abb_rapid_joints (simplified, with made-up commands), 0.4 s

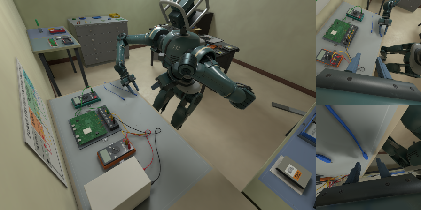R joints 74 58 -102 115 -64 48 -73, 323 -108 34, -24 66 -71, -94 -34 0, 46. L joints 76 77 -48 113 -55 85 143, 384 248 316, 12 -64 -76, -98 -18 -1, 46. Torso joints 366. Base. Camera 741 715 709, -46 -59 -66, -82 57 6
T_ROB_R: MoveAbsJ [74.1,58.1,-102.3,115.2,-64.2,47.9,-73.3], v10, fine, tool0;
T_ROB_R: g_MoveTo 45.7;
T_ROB_L: MoveAbsJ [76.0,76.6,-47.8,113.2,-55.3,85.3,142.9], v10, fine, tool0;
T_ROB_L: g_MoveTo 45.7;
Set_torso [366.2];
Set_base [0.0,0.0,0.0];

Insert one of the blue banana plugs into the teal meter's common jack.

T_ROB_R: MoveAbsJ [72.8,57.3,-101.7,113.2,-62.9,48.6,-76.5], v20, fine, tool0;
T_ROB_R: g_MoveTo 20.7;
T_ROB_L: MoveAbsJ [75.8,76.6,-47.8,113.0,-55.2,85.2,142.4], v10, fine, tool0;
Set_base [0.2,0.1,0.0];
